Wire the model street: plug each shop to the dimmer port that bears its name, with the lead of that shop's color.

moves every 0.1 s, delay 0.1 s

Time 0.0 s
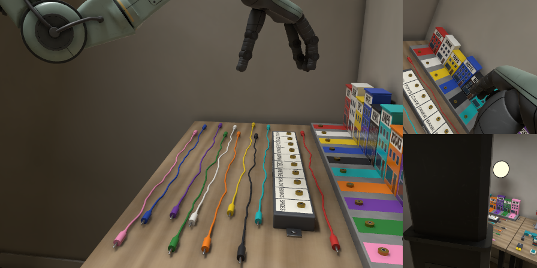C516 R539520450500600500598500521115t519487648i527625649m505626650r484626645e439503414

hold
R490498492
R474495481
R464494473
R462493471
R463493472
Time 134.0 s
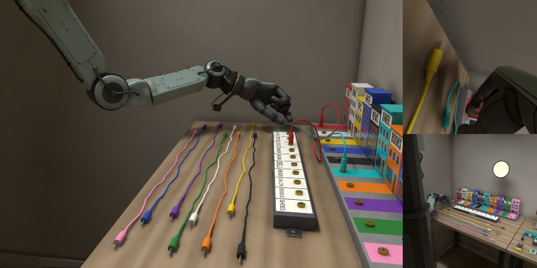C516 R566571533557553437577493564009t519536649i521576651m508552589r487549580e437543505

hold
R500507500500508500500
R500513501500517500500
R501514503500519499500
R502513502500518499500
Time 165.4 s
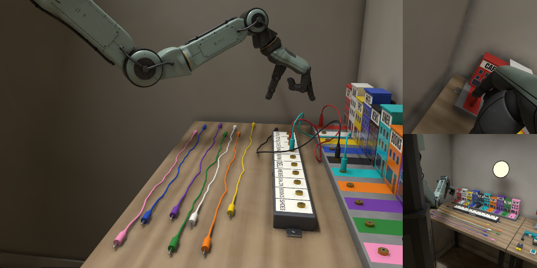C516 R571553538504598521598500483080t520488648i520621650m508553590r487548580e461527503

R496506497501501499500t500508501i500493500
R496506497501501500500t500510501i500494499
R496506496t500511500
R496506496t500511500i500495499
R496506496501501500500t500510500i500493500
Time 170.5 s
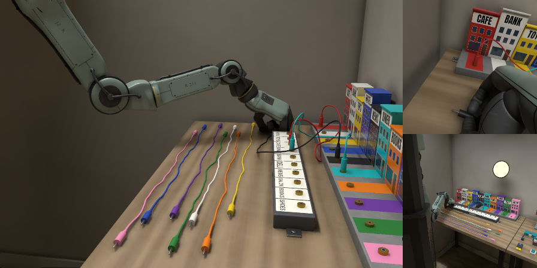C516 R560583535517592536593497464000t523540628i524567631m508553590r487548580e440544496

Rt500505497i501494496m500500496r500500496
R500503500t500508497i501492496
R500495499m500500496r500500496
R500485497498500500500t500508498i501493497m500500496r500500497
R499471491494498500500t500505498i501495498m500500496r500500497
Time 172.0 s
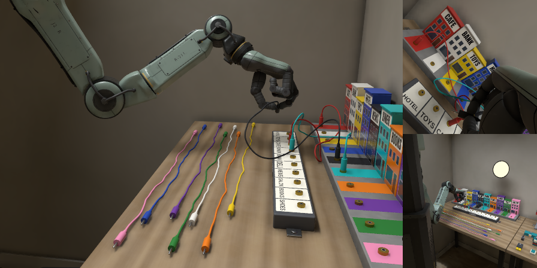C516 R551553485515592464598481493000t523542628i525565631m508554576r487552568e439545490

R490492445475494501500
R489493444475494501500
R490494443475494500500
R490497441475494500500
R493501441475494500500
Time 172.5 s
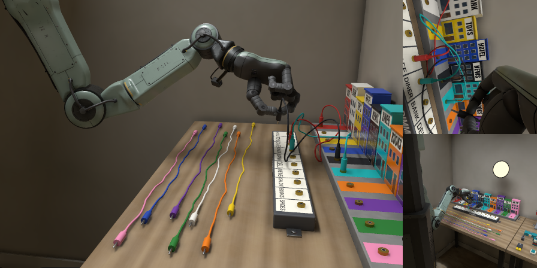C516 R546548452520566428598485513000t523542629i526566632m508554576r487552567e429550483

R506516451477495500500
R518530464480495500500
R517537481487497500500
R509536495
R503521501499499500500
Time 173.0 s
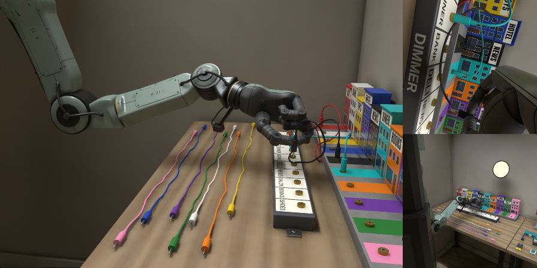C516 R550560430525539411597493524000t523542629i526566632m508554576r487552567e422552479

R501507502
Rt502508496i501492495
Rt502505498i500495497m500500499
R500500500t502504498i500496497
Rt501504498m500500501
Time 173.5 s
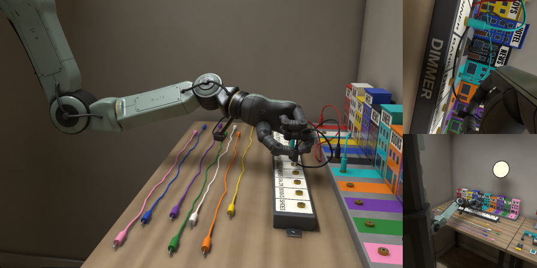C516 R551563431526539412596493525000t523542629i525566631m508554576r487552567e422552479

Rr500499501
hold
hold
R501503500497500502500t501507497i501494497
R503505500494500504500t501508496i501492496
R502505500496500503500t501509496m500500499
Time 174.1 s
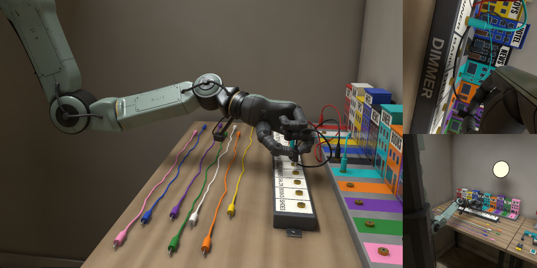C516 R551564431526538411597495525000t524541629i525566631m508554577r487551568e422552479

R501504500r500501499
R500504500
R500503500500500500500
R500503500
R500502500
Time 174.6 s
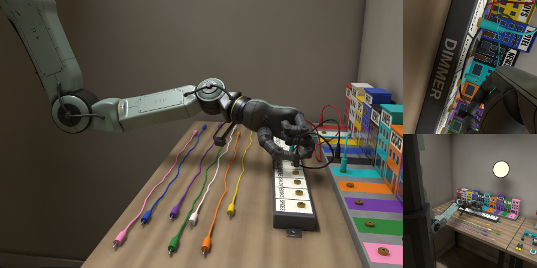C516 R551566430524535410597498525000t524542629i525566631m508554576r487552567e423552479

R500502500
hold
hold
hold
R500504500500500498500t502513494i503488493
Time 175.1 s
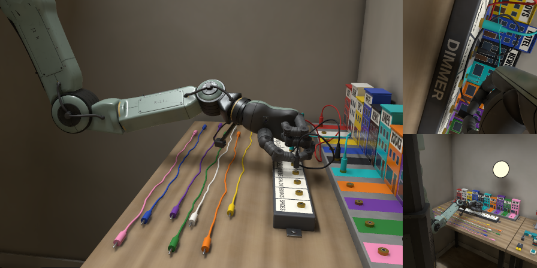C516 R551567430525535410597498526000t523542629i525566631m508554576r487552567e423552479

R500508501501500497500t502517492i503485491
R500510501501500498500t503519490i503482489
R499511500t504520489i501479485
R499511500t505522487i503478484
R500510499
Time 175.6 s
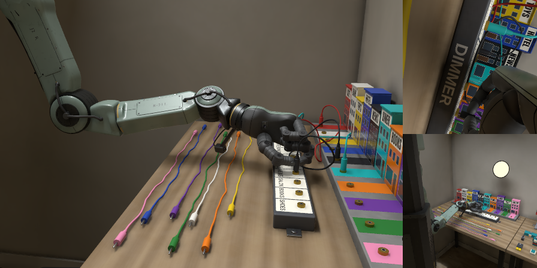C516 R551570431526535410597495525000t522543629i525566632m508554576r487552567e422552479

R501508499
hold
R500506499
R501504499
R501503499
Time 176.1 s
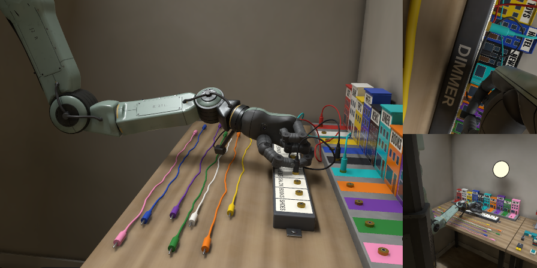C516 R551570431526535410597495526000t522543629i525566632m508554576r487552567e422552479

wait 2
R500502500t503512494i502488493
R500499501t499500500i500499500
R498493507t500499500i500501500
R496485516501500500500
R495475527508502500500t500499499i500501499
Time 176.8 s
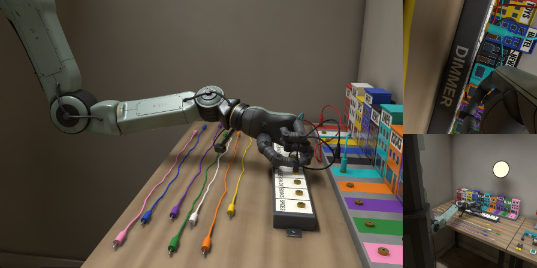C516 R551569432525535410597495525000t522542629i525566632m508554576r487552567e422552479

R494471538516503501500t500496500i499506499m500499505r500498504
R495474546520504501500t500493500i498509499m500499507r500497507
R496481550523504501500i498508499m500500507r500497508
R497487552524504502500m500500507r500499507
R497492551524505502500t500500501m500500506r500499505
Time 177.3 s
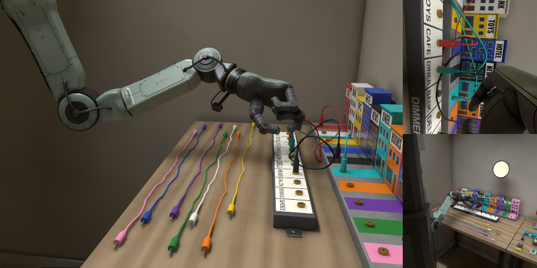C516 R548557454521560423598489518009t522536629i524575631m508553582r487549574e426551483

R498496550524505501500t500501500m500500505
R498499549524504501500r500500502
R497501548524504502500
R497502547524504502500
R497503547524504502500
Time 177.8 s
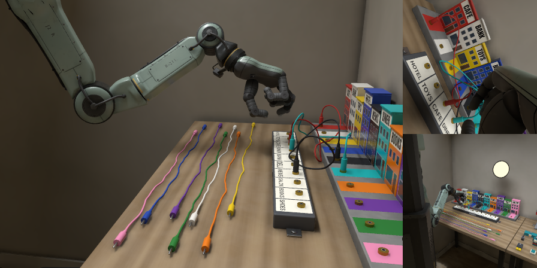C516 R547557483515588455599486504010t522536629i523576630m508553589r487548579e433548489

R497505548524504501500
R497506549524504501500
R497508548524504502500
R497510550524504501500
R497512552524504501500
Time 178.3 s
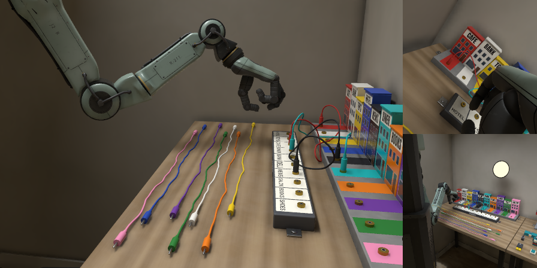C516 R545560512511599498599489491009t522536629i523576630m508553589r487549580e435547492

R496517553523504501500
R496522550521504501500
R497530541516502501500
R498534528509501500500
R499523514
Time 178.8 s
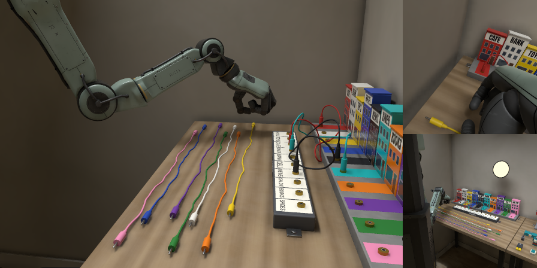C516 R544571541510593535598497481009t522536629i523576630m508553589r487549580e431548495

R500508504
hold
hold
R500500499
hold
R501502504
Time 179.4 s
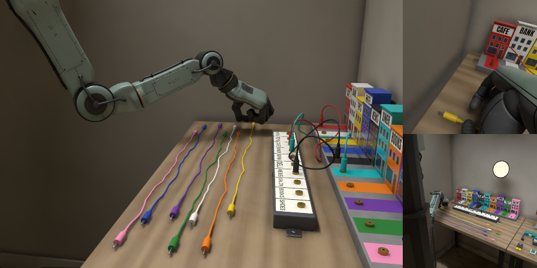C516 R543577545511592538598497480009t522536629i523576630m508553589r487549580e429548495

R503506513
R503510516
R502512512
R501512507
R501512503
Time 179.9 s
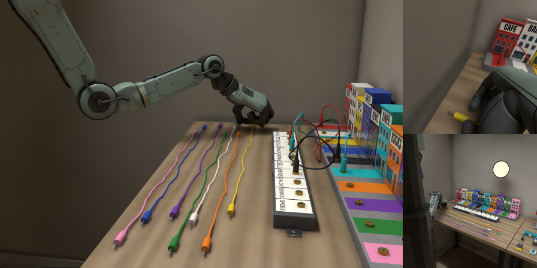C516 R545581551511592537598497480009t522536629i523576630m508553589r487549580e431548497

R500509501
hold
R500505500
hold
Rt499500502
Rt499502501i500497500
Rt500504501i501495500
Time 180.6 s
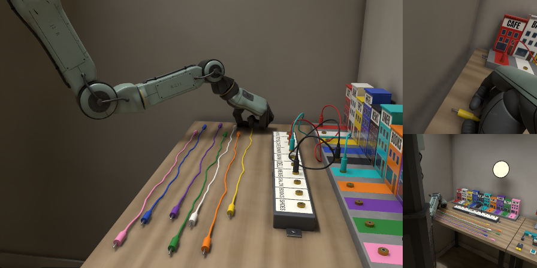C516 R545584552511592538598497480009t523536628i523576630m508553589r487549580e431547497

hold
Ri501495500
R500504500500500500500i500495500
Ri500495500
Rt499502501i500495500
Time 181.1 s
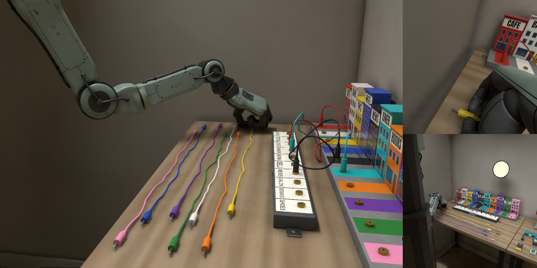C516 R545584552511592538598497480002t523540628i525569631m508553589r487549580e431547497

Rt499499501i500499500
Rt500502499i501498498m500500499r500500499
Rt500505497i501495496m500500496r500500496
Rt500508497i501493496
Rm500500496r500500496
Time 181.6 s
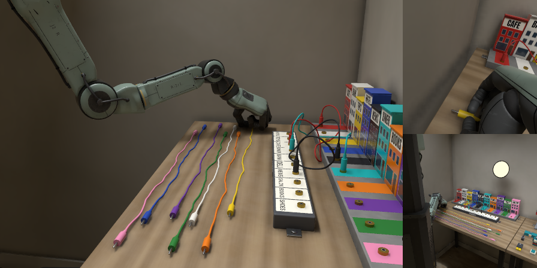C516 R545584552511592538598497480000t523541627i525566630m508553588r487549578e431548497

R500499499t500508498i501493497m500500496r500500497
R500492499m500500496r500500497
R501480498496500500500t500507498m500500496r500501497
R501467495490498499500t501504499i501496499m500500496r500501497
R502462490483497499500t501505498i501495498r500501497
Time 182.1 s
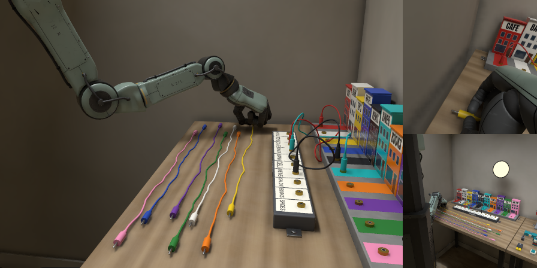C516 R545580551511593536598496480000t522542628i525566630m508553581r487549572e432547498

R503463483479496499500t501506497i501494497m500500497r500501497
R504467477477496499500t501507497m500501497r500501497
R504472473476496499500t501508496i501493496r500501498
R505477470476496499500r500501499
R506482469476496499500t501509496i502491496
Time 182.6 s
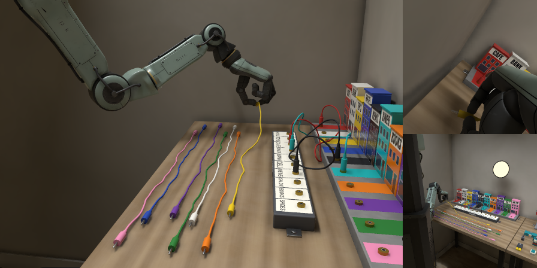C516 R547561539512599499599488490000t523542628i525566630m508554576r487551568e439543503

R506485468476496498500
R505487468476496498500
R505489468476496499500
R505491467476496499500
R506492466476496498500
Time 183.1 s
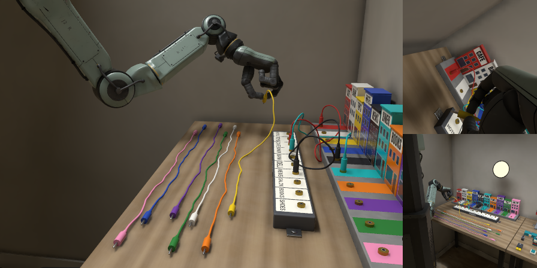C516 R549553519515589457599485504000t523541629i526565631m508554576r487551568e441541504

R506493466476496498500i500493496
R507497465476496498500i501492495
R509501464476496498500
R515511471477496498500i502492496
R522524482478496498500i501492496
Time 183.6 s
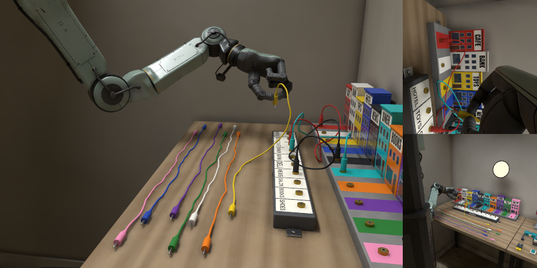C516 R554549498522560423598488519000t523542628i525565631m508554576r487551568e438544501

R522532491482497498500
R514534497491498499500
R505527500
R501514500
Rt502509496i501493497
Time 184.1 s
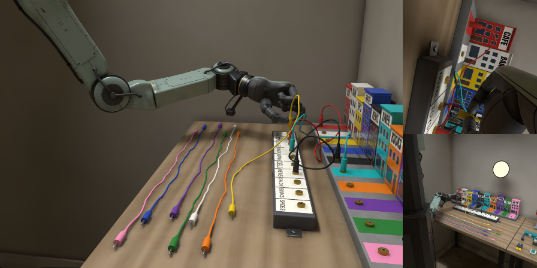C516 R562563492526539412596492525000t523542628i525565631m508554576r487551568e439543500

Rt502506497i501496498
Rt502505498i501497499
Rt501504498i501496498
Rm500500501
hold
